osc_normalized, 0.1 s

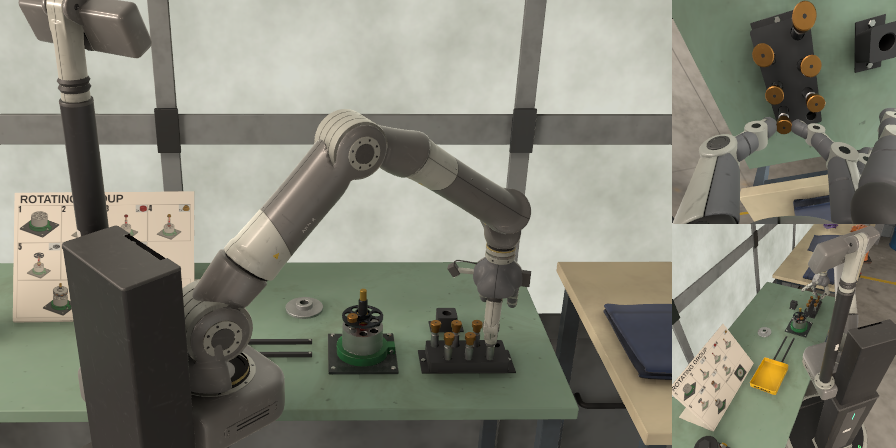R 646 -169 95, 0 0 -100, 85 53 0, 18, tips 0 -22 176, 30 122 159, 0 19 178, -30 119 162. Camera -634 -1078 1088, 61 66 -44, 74 -67 1

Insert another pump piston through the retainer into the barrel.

[0.000, 0.000, 0.078, 0.000, 0.000, 0.000, 0.98, 0.000, 0.006, 0.000, 0.000, -0.016, 0.011, 0.000, -0.009, -0.003, 0.000, -0.019, 0.014]
